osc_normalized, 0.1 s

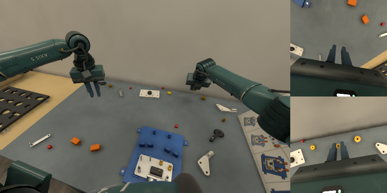R 726 -81 85, 50 1 -86, 3 -100 1, 13. L 430 348 169, -1 0 -100, -48 88 0, 18. Base. Head 17 40. Camera 111 25 491, 73 22 -64, 29 -96 0

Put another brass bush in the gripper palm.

[-0.111, 0.043, 0.050, 0.000, 0.000, 0.000, 1.00, 0.000, 0.000, 0.000, 0.000, 0.000, 0.000, 0.68, 0.000, 0.000, 0.000, 0.000, 0.000]
